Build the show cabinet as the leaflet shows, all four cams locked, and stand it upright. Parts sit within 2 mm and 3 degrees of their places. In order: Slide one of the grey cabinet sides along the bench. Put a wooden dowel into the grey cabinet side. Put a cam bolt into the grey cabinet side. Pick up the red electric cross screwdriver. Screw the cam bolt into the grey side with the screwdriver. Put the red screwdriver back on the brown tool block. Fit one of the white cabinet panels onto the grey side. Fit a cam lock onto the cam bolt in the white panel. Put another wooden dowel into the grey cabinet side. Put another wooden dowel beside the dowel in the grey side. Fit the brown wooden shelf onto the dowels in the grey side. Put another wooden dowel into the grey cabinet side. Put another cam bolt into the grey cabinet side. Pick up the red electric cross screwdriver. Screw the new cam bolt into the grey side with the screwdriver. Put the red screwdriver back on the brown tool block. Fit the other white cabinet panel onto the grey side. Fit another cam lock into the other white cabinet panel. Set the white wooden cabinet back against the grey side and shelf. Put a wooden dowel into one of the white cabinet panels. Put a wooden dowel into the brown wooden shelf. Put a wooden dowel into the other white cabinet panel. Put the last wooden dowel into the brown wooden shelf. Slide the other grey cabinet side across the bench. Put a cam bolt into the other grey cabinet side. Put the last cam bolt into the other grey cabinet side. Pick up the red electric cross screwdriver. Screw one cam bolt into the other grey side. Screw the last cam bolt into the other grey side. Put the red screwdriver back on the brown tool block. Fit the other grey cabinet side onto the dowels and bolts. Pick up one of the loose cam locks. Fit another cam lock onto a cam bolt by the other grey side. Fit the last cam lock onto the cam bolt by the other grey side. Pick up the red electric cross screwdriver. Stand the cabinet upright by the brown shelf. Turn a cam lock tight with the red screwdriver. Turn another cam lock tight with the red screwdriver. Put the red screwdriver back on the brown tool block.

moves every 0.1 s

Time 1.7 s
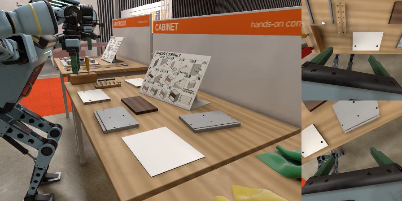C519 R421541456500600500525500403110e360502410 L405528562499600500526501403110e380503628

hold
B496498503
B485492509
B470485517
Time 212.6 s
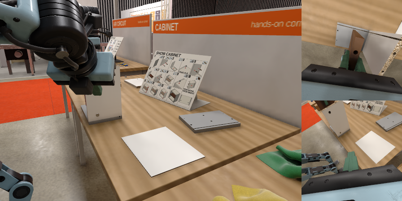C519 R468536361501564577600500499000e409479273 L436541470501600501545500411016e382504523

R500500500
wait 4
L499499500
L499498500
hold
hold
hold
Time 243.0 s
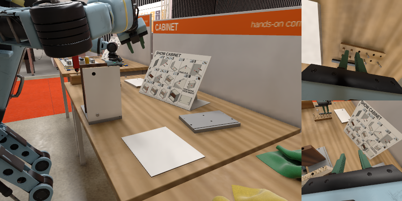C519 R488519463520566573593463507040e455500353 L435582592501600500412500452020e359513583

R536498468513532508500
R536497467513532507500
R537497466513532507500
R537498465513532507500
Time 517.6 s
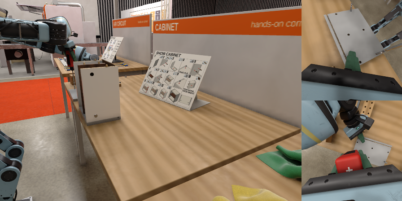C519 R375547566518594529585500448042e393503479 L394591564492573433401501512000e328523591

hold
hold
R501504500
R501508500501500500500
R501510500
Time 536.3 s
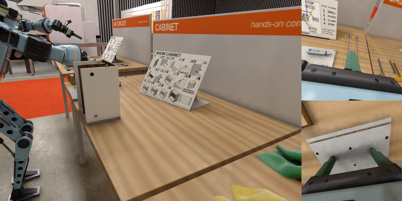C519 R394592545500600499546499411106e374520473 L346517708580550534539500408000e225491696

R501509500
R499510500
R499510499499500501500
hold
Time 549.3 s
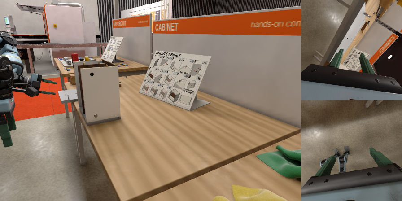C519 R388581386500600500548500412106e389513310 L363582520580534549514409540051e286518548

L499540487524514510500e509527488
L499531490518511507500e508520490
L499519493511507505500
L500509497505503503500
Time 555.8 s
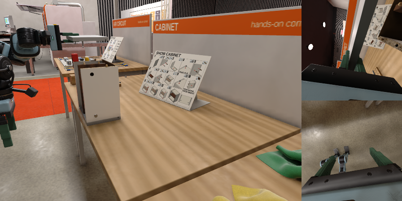C519 R388581386500600500548500412106e389513310 L412509499588500547500600501016e313533527

hold
hold
L499499500499500499500
hold
hold
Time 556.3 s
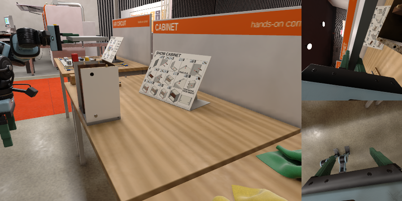C519 R388581386500600500548500412106e389513310 L412509498588501547500600500016e313534526

L500499500 B500499500
B500494500
B501486499
B501479499
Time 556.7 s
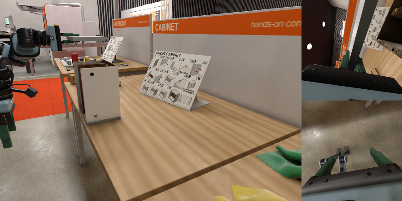C519 R390581383500600499547499412106e390513308 L414509496588501547500600499016e315534524

L502499497500500499500 B501473499
B501469499
B501468499
B501469499
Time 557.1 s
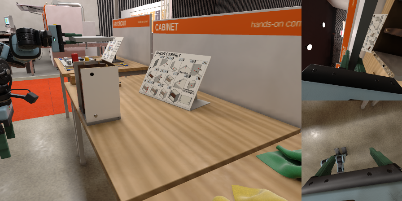C519 R396581373500600500547500412106e396513297 L420509485588500547500600500016e322534513

B501473499
B501478499
B501485499
hold
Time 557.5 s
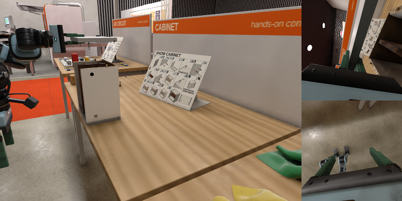C519 R401581363500600500547500412106e401513288 L426509475589500546500600500016e327534504

hold
hold
hold
hold
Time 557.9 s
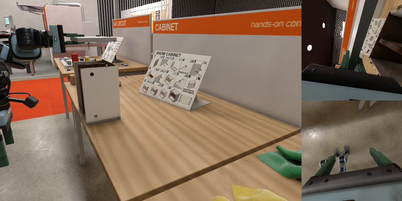C519 R401581364500600500547500412106e401513288 L426509476589500546500600499016e327534504

hold
hold
hold
R508496501502498498500 L500506500
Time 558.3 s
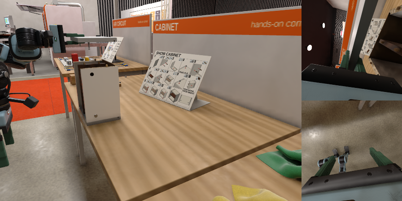C519 R401581364500600500547500412106e401513288 L426510476589500546500600499016e327534504

R519492502505495495500 L500514500
R535485503510491491500 L500525501
R547479504514487487500 L499531501500500500500
R548473500517483484500 L499527500
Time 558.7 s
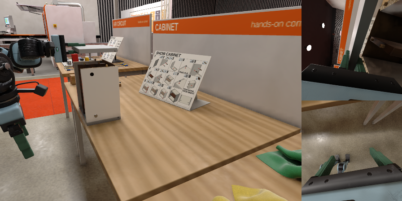C519 R417574365514598517561506421106e397509282 L426521476589501546499600500016e324539503

R542469494519481482500 L500518500
R528467485521480481500 L500508500
R512467478521480481500
R499472477517484484500
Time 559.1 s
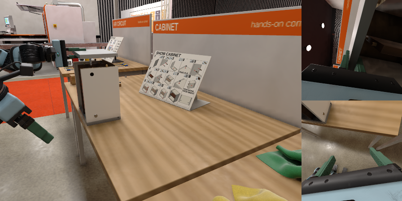C519 R427560358528582550583506444106e380496266 L426524476589501546499600500016e322541503

R491479480513488488500
R488483482511490491500e461479485 L500500500
R488484482509491492500
R490486484508492492500
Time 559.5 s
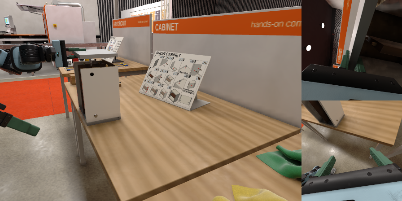C519 R423553351530570565590503456106e363486259 L426525476589501546499600500016e322541503

R491489487506494494500
R495494493504497497500
hold
hold
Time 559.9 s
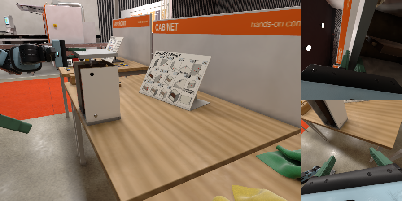C519 R421550348530564570592501460106e356485257 L426525476589501546499600500016e322541503

hold
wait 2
L500502498
L500506497
L500505497
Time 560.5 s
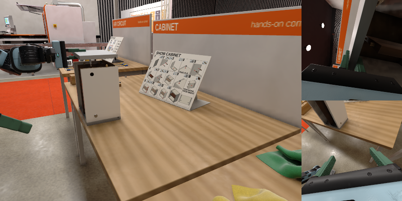C519 R421550348530564570592501460106e356485257 L426526475589501546499600500016e322542502

hold
hold
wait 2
L499502500e499498502
L499506500
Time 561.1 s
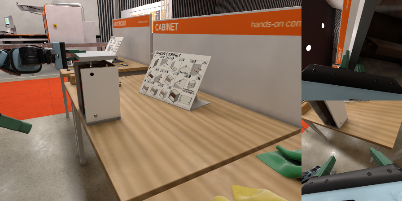C519 R421550348530564570592501460106e356485257 L426527475589501546499600500016e322542502

L500509500
L500511500499500499500
L500512500
L500512500500500499500
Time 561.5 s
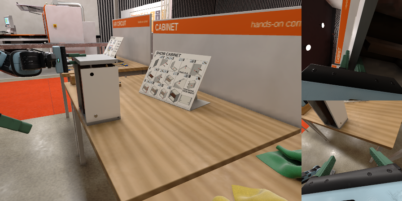C519 R421550348530564570592501460106e356485257 L426531475589501546500600499016e321543502

L500507500
L500503500
hold
hold
R505497506502502502460
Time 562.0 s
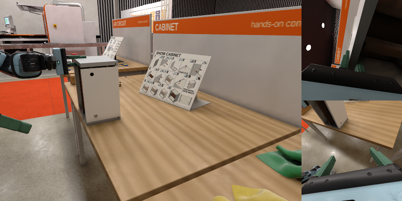C519 R421550348530564570592501460105e356485257 L426533475589500546500600499016e320544501

R511494514506504505460
R520488526510506509460
R527483536514508513460
R530481543515507515460
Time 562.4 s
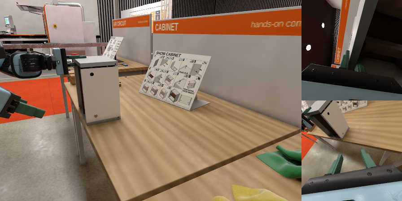C519 R429546358528558576587518454056e366489260 L426533475589500546500600499016e320544501

R530480546513504515460
R526480548510501513460
R522482549507498511500
R519484551504496508500
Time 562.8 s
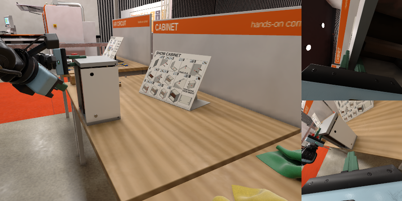C519 R441537381517551585579544458000e386498270 L426533475589500546500600499016e320544501

R516485553502496506500
R514486553499495504500e541509541
R513486553496495502500e540503546
R512487553494496499500e537499549
